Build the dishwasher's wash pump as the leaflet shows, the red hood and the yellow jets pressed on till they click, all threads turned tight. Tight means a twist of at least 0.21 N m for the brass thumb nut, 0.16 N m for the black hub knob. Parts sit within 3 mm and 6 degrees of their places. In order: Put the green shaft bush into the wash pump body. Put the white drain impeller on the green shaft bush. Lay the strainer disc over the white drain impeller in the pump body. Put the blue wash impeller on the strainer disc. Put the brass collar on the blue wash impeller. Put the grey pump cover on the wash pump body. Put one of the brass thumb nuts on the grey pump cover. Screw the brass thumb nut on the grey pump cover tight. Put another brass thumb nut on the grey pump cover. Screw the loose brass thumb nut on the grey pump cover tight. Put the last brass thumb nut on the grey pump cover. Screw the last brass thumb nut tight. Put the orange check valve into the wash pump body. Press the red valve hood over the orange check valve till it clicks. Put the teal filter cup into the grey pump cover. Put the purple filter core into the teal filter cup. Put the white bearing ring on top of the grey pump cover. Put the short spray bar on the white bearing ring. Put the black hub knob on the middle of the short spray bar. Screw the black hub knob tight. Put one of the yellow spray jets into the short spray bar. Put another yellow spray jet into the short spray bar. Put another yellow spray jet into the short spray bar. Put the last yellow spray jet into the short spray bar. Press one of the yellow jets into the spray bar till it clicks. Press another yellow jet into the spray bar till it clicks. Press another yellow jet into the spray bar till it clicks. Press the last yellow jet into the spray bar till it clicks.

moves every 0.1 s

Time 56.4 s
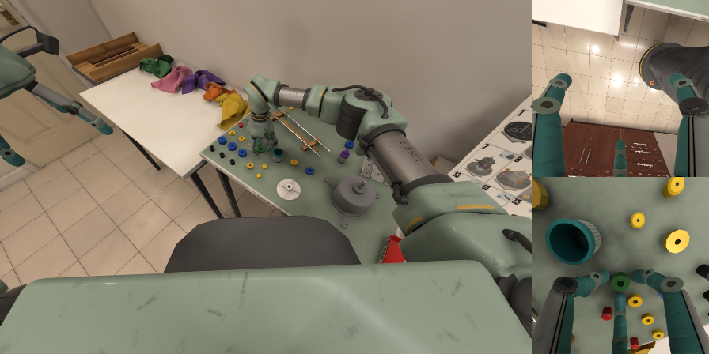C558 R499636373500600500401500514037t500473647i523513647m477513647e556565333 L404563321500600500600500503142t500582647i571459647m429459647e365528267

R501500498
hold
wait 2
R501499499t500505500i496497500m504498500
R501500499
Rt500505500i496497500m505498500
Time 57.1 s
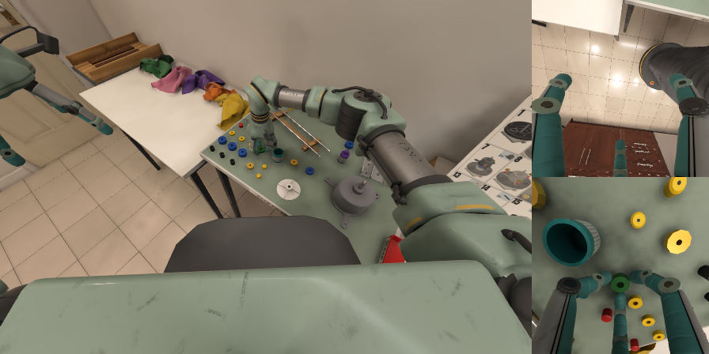C558 R499637373500600500401500514029t500478647i520511647m480511647e556566333 L404563321500600500600500503142t500582647i571459647m429459647e365528267

Rt500505500i496498500m505498500
Rt500505500i496498500m504498500
R501497498t500505500i495498500m505497500
R502489498t500504498i495497497m505497497
R503479498t500509495i487492493m513492493
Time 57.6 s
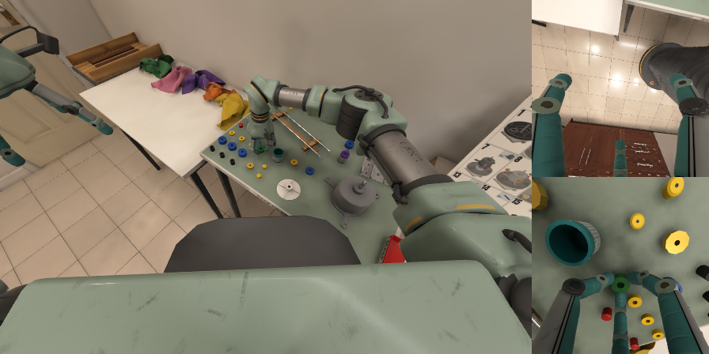C558 R499635373500600500401500514023t500481647i517510647m483510647e556565333 L404563321500600500600500503142t500582647i571459647m429459647e365528267

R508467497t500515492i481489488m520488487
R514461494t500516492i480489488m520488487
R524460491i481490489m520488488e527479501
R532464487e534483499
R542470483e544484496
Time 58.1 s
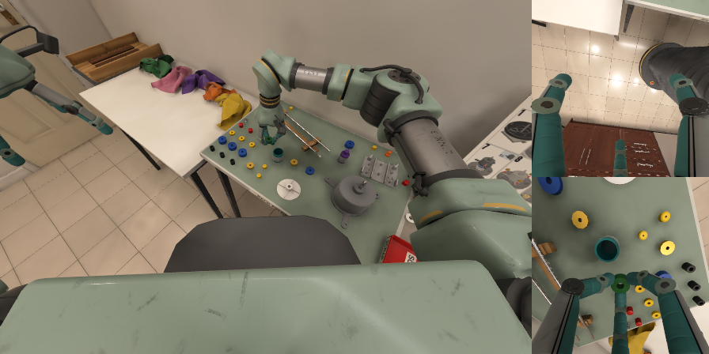C558 R507620371500600500401500514021t500482646i516509646m484510646e567556334 L404563321500600500600500503142t500582647i571459647m429459647e365528267

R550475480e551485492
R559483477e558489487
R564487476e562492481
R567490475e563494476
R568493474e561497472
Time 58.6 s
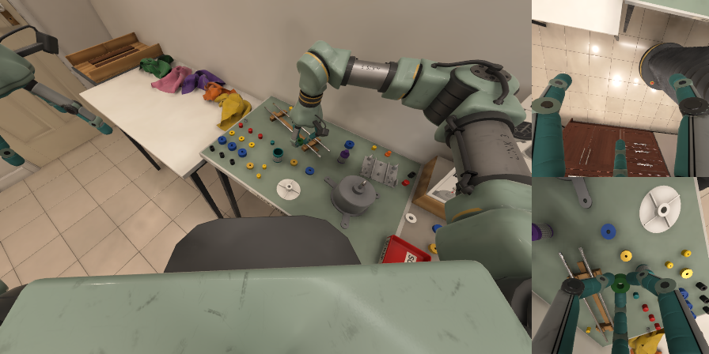C558 R536612360500600501401500514021t500482646i516509646m484510646e595551326 L403563321500600500600500503142t500582647i571459647m429459647e365528267

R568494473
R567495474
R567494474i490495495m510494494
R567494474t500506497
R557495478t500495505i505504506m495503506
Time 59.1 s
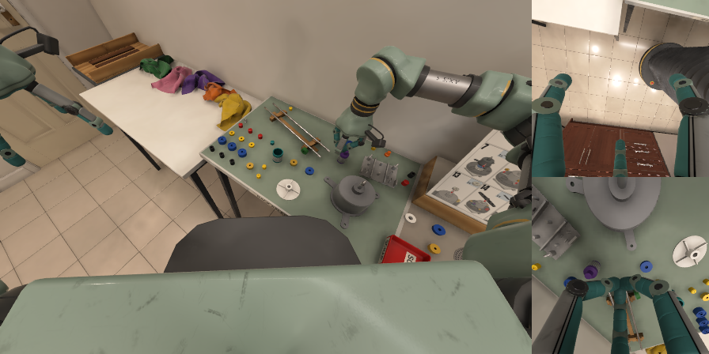C558 R566610348500600500401500514000t500492642i506502641m494503641e621549308 L403563321500600500600500503142t500582647i571459647m429459647e365528267

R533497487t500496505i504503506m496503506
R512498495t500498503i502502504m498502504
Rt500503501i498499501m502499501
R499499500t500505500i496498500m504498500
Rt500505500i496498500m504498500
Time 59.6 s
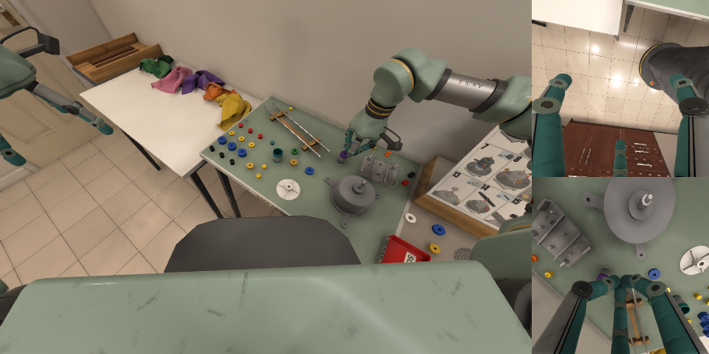C558 R572610346500600500401500514001t500491647i508504647m493504647e627549302 L403563321500600500600500503142t500582647i571459647m429459647e365528267

Rt500505500i496498500m504498500
Rt500505497i494497496m506496496
R494501503500501500500t500501498i497498497m503498497
R485504509500503501500t500491499i506504499m494503499
R470509520501506501500t500483500i514508500m486508500
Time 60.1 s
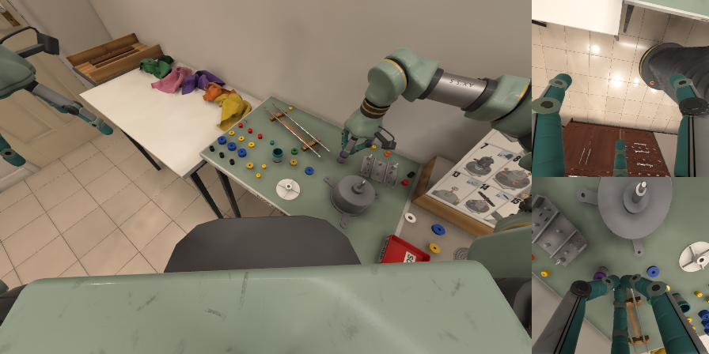C558 R568611349499600500401499516006t500488646i509505646m491505646e625549305 L403563321500600500600500503142t500582647i571459647m429459647e364528267

R456513529501510502500t500483500i515509500m484509500
R445516536501513502500t500489500
R440517538501516502500
R443516536502515502500
R448515532502513502500
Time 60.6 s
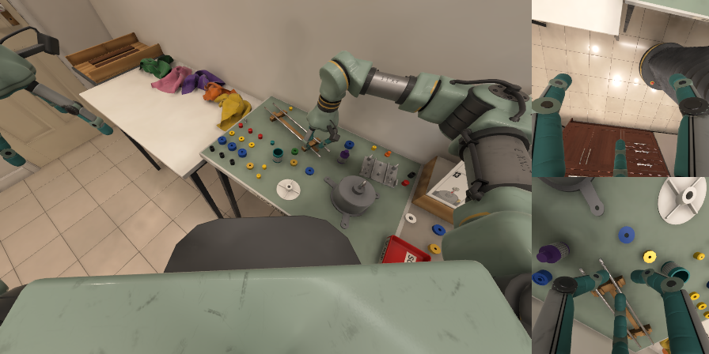C558 R543619365497600501407497537037t500473646i522513646m477513646e605556321 L403563321500600500600500503142t500582647i571459647m429459647e365528267

R460511525502509502500
R473507517502506501500
R486503509
R493501504501502501500
R498500501
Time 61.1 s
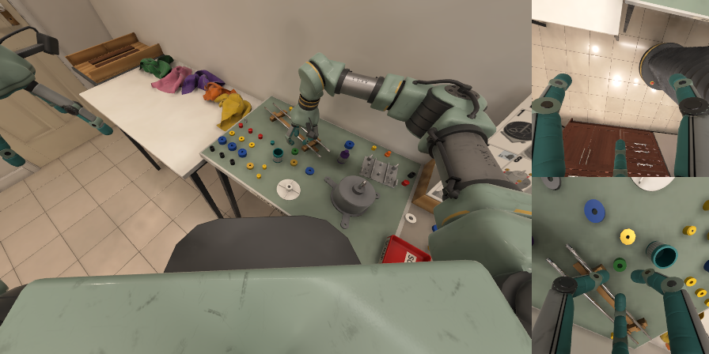C558 R533622372496600503410495544037t500473646i523513646m477513646e592560327 L403563321500600500600500503142t500582647i571459647m429459647e365528267

hold
hold
R500509499
R499519499
R499528499
R500529499
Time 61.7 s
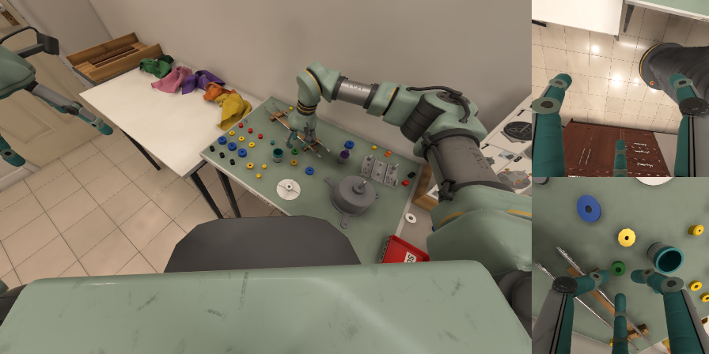C558 R532628372496600503410495544037t500473646i523513646m477513646e591564327 L403563321500600500600500503142t500582647i571459647m429459647e365528267

R501526499
R501519499
R501512499
R501506498
hold
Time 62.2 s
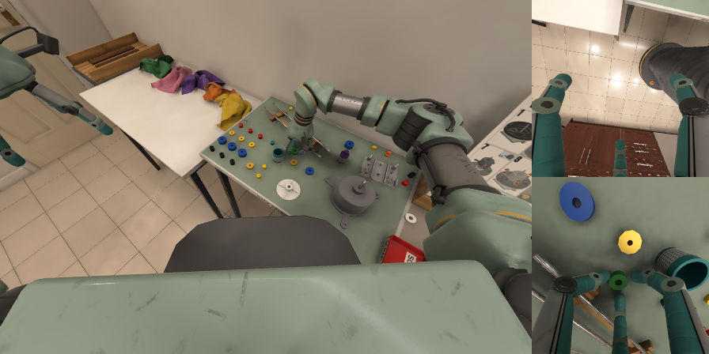C558 R532637372496600503410495544037t500473646i523513646m477513646e590569326 L403563321500600500600500503142t500582647i571459647m429459647e365528267

R501500499
hold
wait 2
R502499498t500504500i497498500m504498500
R503499498
Rt500504500i497498500
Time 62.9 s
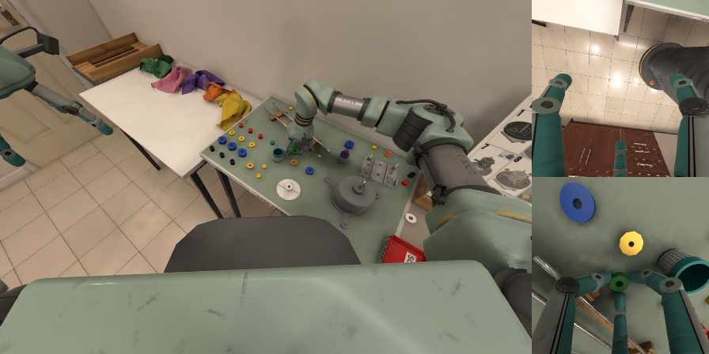C558 R533637372496600503410495544031t500477646i520512646m480512646e590569326 L403563321500600500600500503142t500582647i571459647m429459647e365528267

Rt500504500i496498500m504498500
Rt500504500
R501498499t500504500i496498500m504498500
R501490498t500499500i501500500m504498500
R503480497t500503499i496497498m504498498
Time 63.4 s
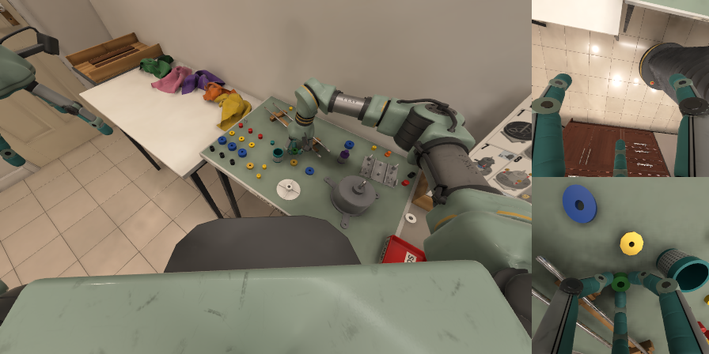C558 R533635371496600503410495544025t500479647i518510647m483510647e591569326 L403563321500600500600500503142t500582647i571459647m429459647e365528267

R510467494t500509496i488493494m511494494
R520460488t500512495i485492493m513493493
R533460481m512493494
R544465474i486492493
R552472469t500510495i485491491m513494493
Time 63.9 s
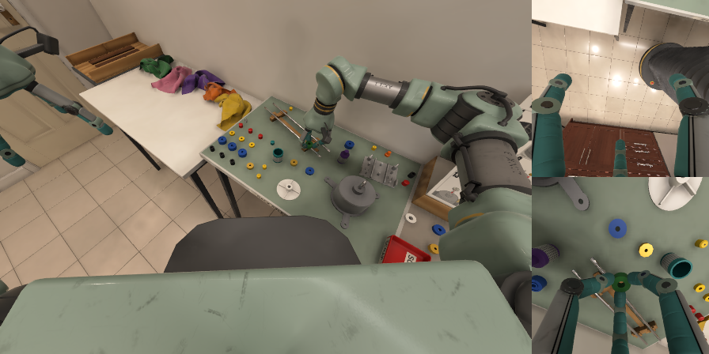C558 R546619364495600504410494544021t500482646i517510646m484508645e603559321 L403563321500600500600500503142t500582647i571459647m429459647e365528267

R556477467t500512494i483490490m515493492
R558480466t500513494i481489489m517492491
R557481466t500514493i480488488m517492490
R552483469
R545485473
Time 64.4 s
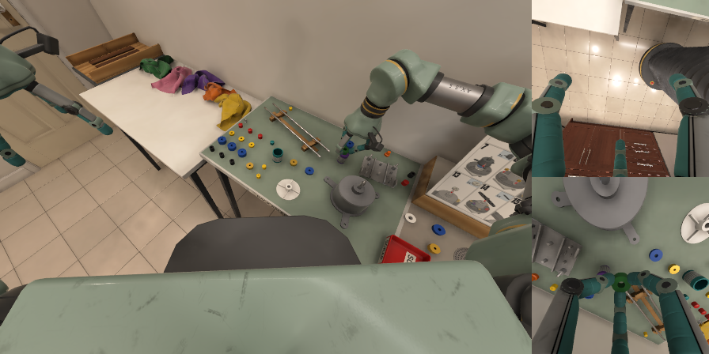C558 R571611350495600504410494544021t500482645i517510646m485508645e626554304 L403563321500600500600500503142t500582647i571459647m429459647e365528267

R534489480
R523492486
R512495493i481488489m517493491
hold
hold
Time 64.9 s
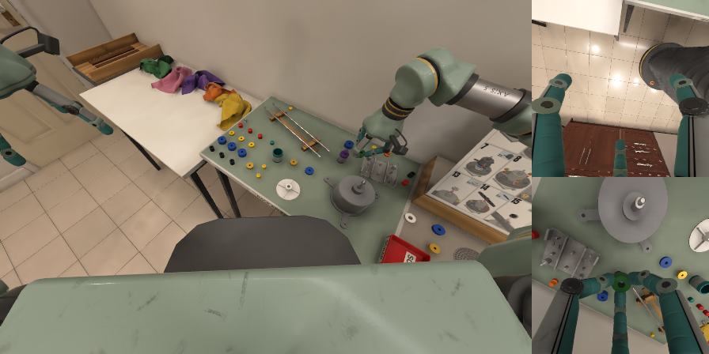C558 R579608345495600503410494544021t500482645i517510646m485508645e633552295 L403563321500600500600500503142t500582647i571459647m429459647e365528267

L500499499
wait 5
R500499499
hold
hold
Ri480488488m517494491 B500499497
B499497489
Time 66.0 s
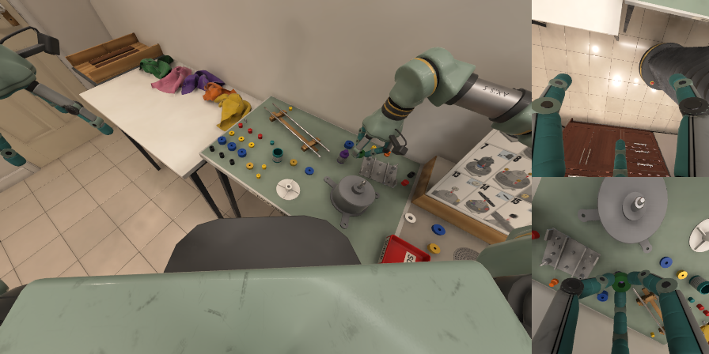C558 R579608345496600503410495544021t500483645i517510646m485508645e633552295 L403563321500600500600500503142t500582647i571459647m429459647e365528267

B498495477
B496492464
B495489453
B495487444
B494486436
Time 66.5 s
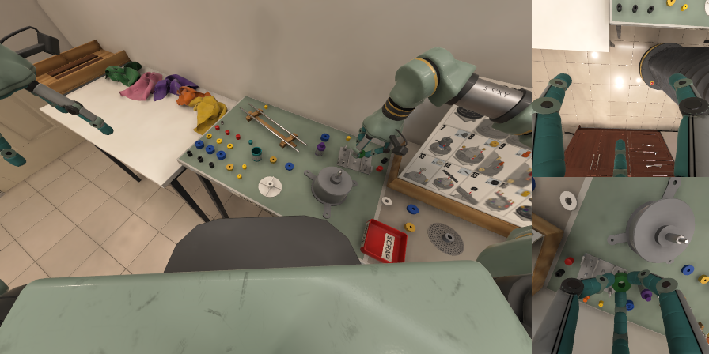C558 R579608345496600503410495544021t500483645i518510646m485509645e633552295 L404563321500600500600500503142t500582647i571459647m429459647e365528267

B493484429
B492483425
B492483423
B492483423
B492483425
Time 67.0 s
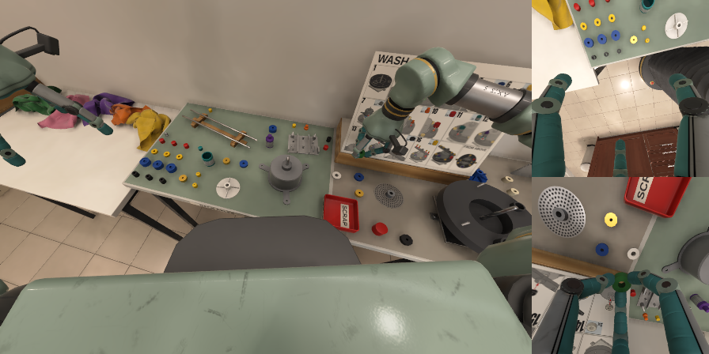C558 R579608345495600503410494544021t500483645i518510646m485509645e632552294 L403563321500600500600500503142t500582647i571459647m429459647e364528267

B493484429
Rt501513494m516494492 B494485435
B494487443
B495489453
B497492464
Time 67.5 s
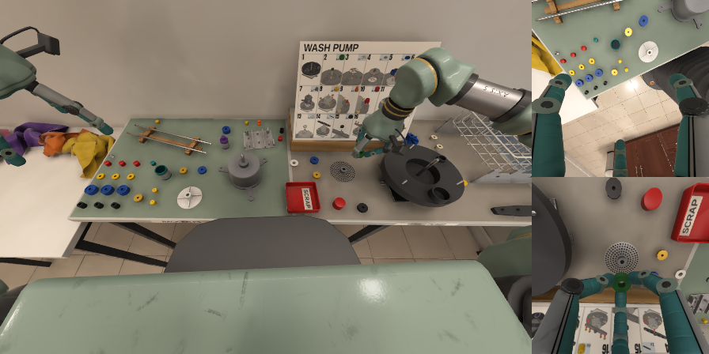C558 R578609345495600503410494544021t500483645i518510646m485509645e633552292 L403563321500600500600500503142t500582647i571459647m429459647e365528269

B498495476
R498499499500500499500 B499498488
hold
R498498499t501513494i479488487
hold
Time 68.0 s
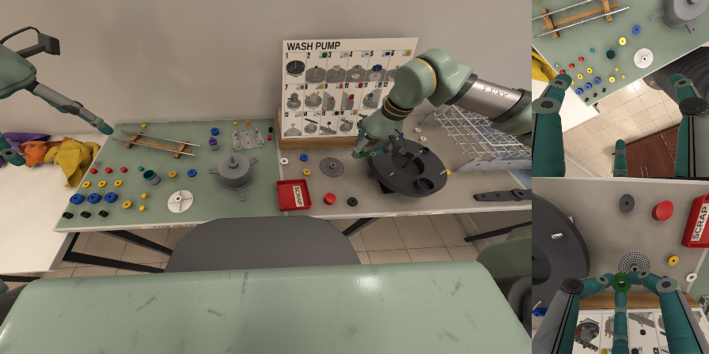C558 R579609345496600503410495544021t500483645i518510646m486509645e633552295 L403563321500600500600500503142t500582647i571459647m429459647e365528267

Rt501512494i478488487m515494493
Rt501512494
Rt501512494
Rt501512494
Rt501512494
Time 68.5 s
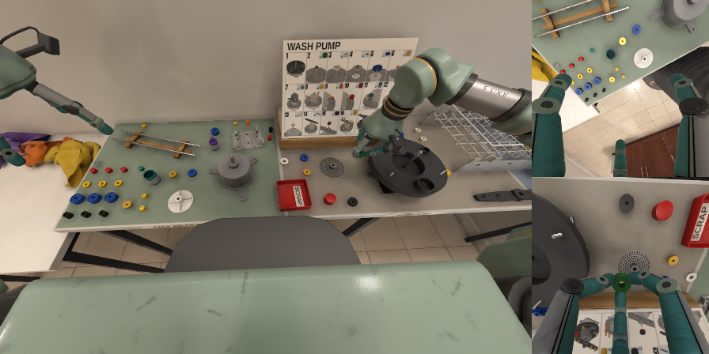C558 R579608345496600503410495544021t500483645i517510646m485509645e632552295 L403563321500600500600500503142t500582647i571459647m429459647e364528267

Rt501512494m516495492
Rt501512494
R500499499t501512495
Rt501512495
R507497499500494500500t501512495
R515493499500486500500t501512494
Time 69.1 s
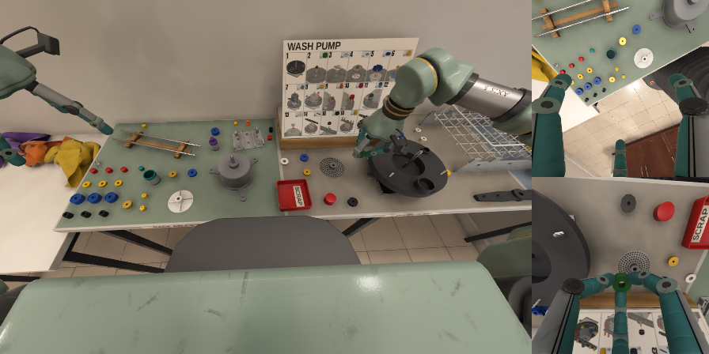C558 R580608345496600503409495540021t500483646i518510646m485509645e633552295 L403563321500600500600500503142t500582647i571459647m429459647e365528267

R527489498500473500500t501512494m515495493
R535487498500460500500t501512494
R540486498500451500500t501512494
R539486498500446500500t501512494
R537486498500444500500t502512494
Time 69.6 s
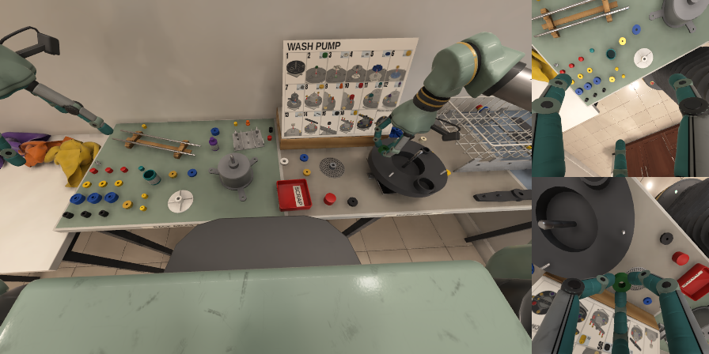C558 R596603345495600500404495473021t500483645i517510646m485509645e637547287 L403563321500600500600500503142t500582647i571459647m429459647e364528267

R536486498500444500500t502511495
R535486499500444500500t502511494
R535487498500443500500t502511494
R536486498500444500500t502511494i478488486
R538486498501445500500t502511494
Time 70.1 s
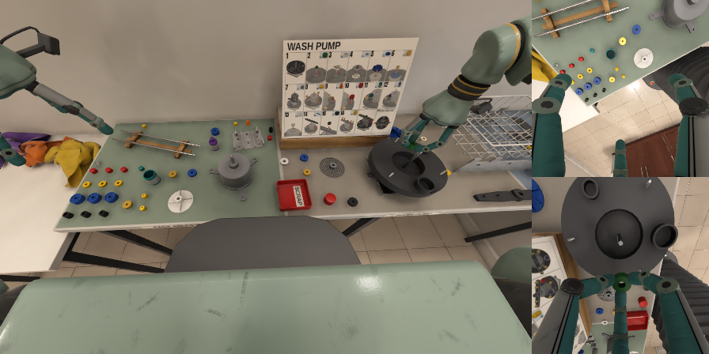C558 R613597344496600495460494409021t500483645i517510646m485509645e640543282 L403563321500600500600500503142t500582647i571459647m429459647e365528267

R536492498501450500500t502511495m515496493
R532501498500456499500t502511495
R522509499500467499500t502511495
R512513499500478499500t502511495
R504512499500489500500t502511495
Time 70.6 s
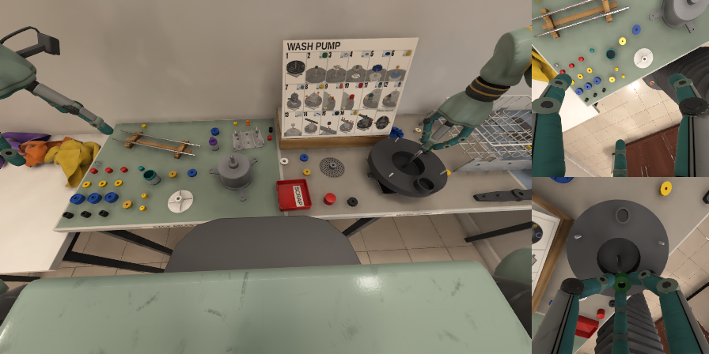C558 R624599344500600494515494401021t500483645i517510646m485509646e641542279 L403563321500600500600500503142t500582647i571459647m429459647e364528267

R501508498t502511495
R500503499t502511495
Rt502511495
Rt502511495
R500499499t502511495
Rt502511495
Rt502511495
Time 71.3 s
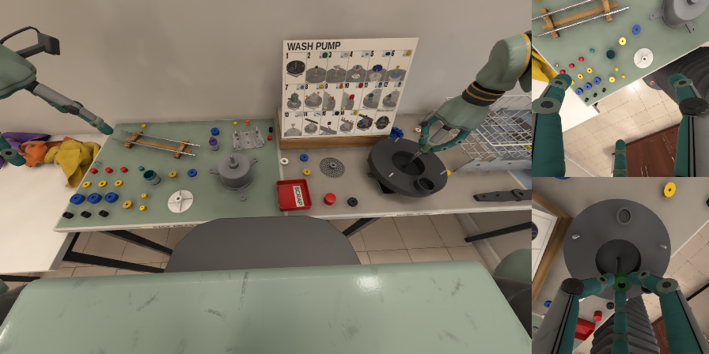C558 R624601344500600494516494401021t500483645i517510646m485509646e641543279 L403563321500600500600500503142t500582647i571459647m429459647e365528267

Rt502511495m516497493
Rt502511495i478487486
Rt502511495
Rt502511495
Rt502511495
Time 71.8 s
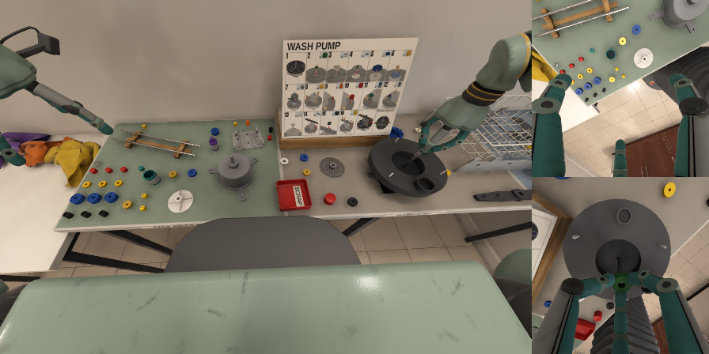C558 R624601344500600494516494401021t500483645i517510646m485510646e641543279 L403563321500600500600500503142t500582647i571459647m429459647e364528267

R499500499501500499500t502511495
R497503500502500498500t502511495m516496493
R497504500503500498500t502511495
R498504499t502511495
R499503499t502511495i478488487
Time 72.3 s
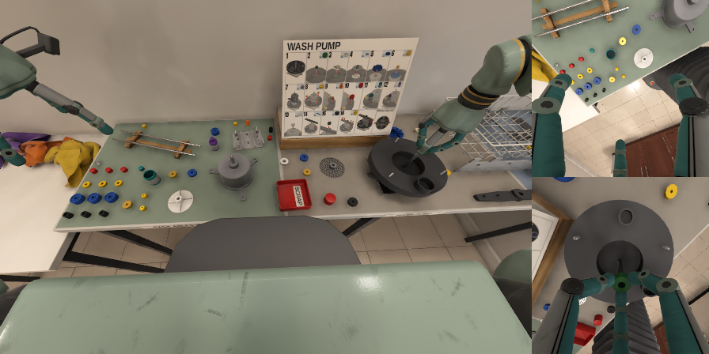C558 R623603345502600497516497401021t500483645i517510646m485510646e641544278 L403563321500600500600500503142t500582647i571459647m429459647e365528267

R500503499t502511495
R500502499t502511495
R500501499t502511495m516495492
Rt502511495
Rt502511495i478489486
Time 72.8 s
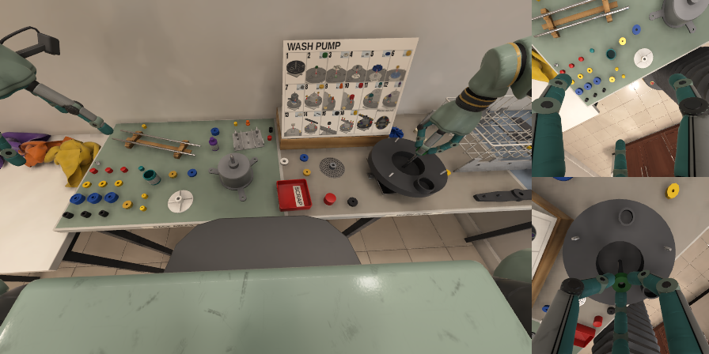C558 R623604345502600497516497401021t500483645i517510646m485510646e641544278 L403563321500600500600500503142t500582647i571459647m429459647e365528267

Rt502511495
Rt502511495
R499503499t502511495
R499511499t502511495e499501502
R499518499t502511495e499501502
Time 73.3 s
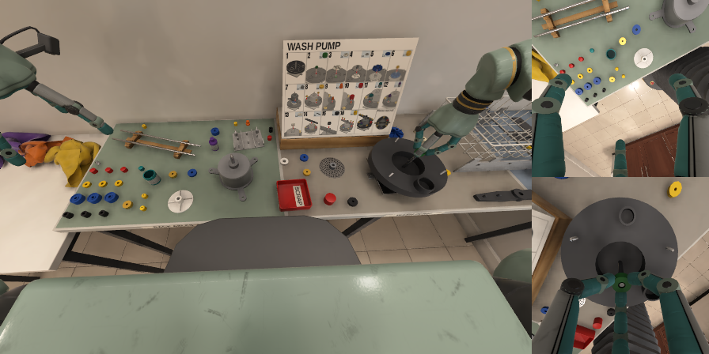C558 R623606345502600497516497401021t500483645i517510645m485510646e641545278 L403563321500600500600500503142t500582647i571459647m429459647e365528267

R500521499t502511495e499504503
R500523499t502511495
R500524499t502511495
R500523499t502511495i478489487
R500523499t502510495
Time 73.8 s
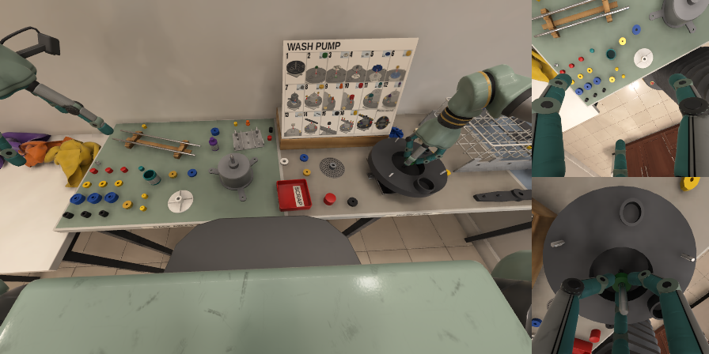C558 R623617345502600497516497401021t500483645i517510645m485510646e641547279 L403563321500600500600500503142t500582647i571459647m429459647e364528267

R500521499t502510495
R500518498t502510495
R500512498t502510495
Rt502510495m517496492
Rt502510495
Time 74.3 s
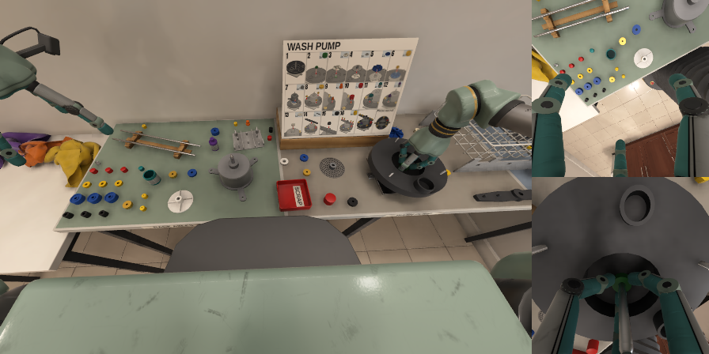C558 R623625345501600497516497401021t500483645i517510645m485510646e641550280 L403563321500600500600500503142t500582647i571459647m429459647e364528267

Rt502510495
Rt502510495
Rt501510496i479489488m515495493 Lt500499500i499500500m501500500
Rt501505498i489494495m508498497 L503503498500501500500t500491500i492505500m508505500
R500498499t500499500i500500501m500501500 L508510498500503500500t500488500i490506500m510506500
R500497500t500498500i501501500m499501500 L513517497500505500500t500489500i490506500m510506500
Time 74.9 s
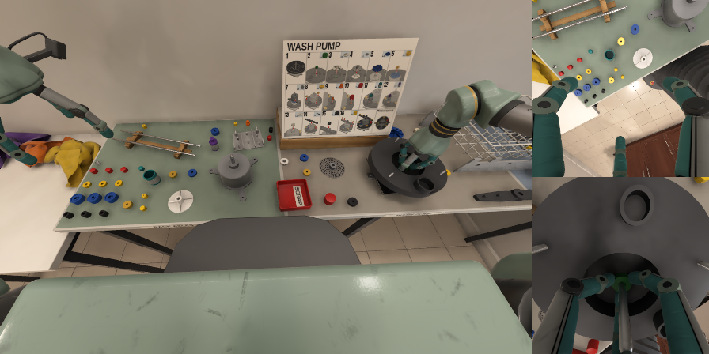C558 R623625345502600497516497401023t500482645i519511647m484510646e641550280 L405566321500600500600500501127t500572647i562464647m438464647e365529268

R500496500t500497500i502501500m498502500 L516521497500506500500t500492500i491505500m509505500
R499489499t500497500i502502499m497502500 L518522496500507500500t500494500i490506500m510506500
R499480499t500491501i507504500m491505500 L518523496500507500500t500495500i490506500m510506500
R496466498t500491501 L518523496500508499500t500495500i490505500m509505500
R492453498 L517523496500508499500t500493500i490506500m510506500
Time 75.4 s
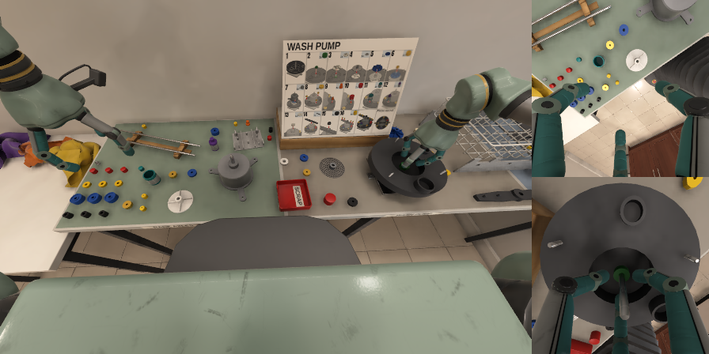C558 R623616345501600497516497401041t500472646i525515646m476515646e641548279 L413576320500600500599500490099t500562647i548472647m452472647e365533271

R484444498t500496500 L517523497500509500500t500492500i490506500m510506500
R476441499 L517523497501509500500t500492500i490506500m510506500
R470446499 L517523497501510500500t500491500i490506500m510506500
R469455499 L516523497500510499500t500491500i490506500m511506500
R472467498 L515524497500510499500t500492500i489506500m511506500
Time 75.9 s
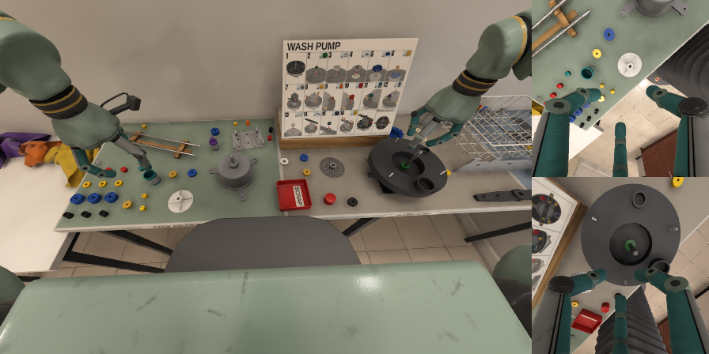C558 R611593345502600497516497401045t500470646i526516646m474516646e640540281 L421588319500600500597500475067t500548647i533481647m467481647e366537275

R478477498 L515524497500510500500t500489500i489506500m511506500
R486486498 L514525497500510500500t500488500i489506500m511506500
L513525497500510500500t500487500i495503500m505503500
L511526497500509500500t500487499i495503499m505503499
L510527498501509500500t500493499i498501499m502501499
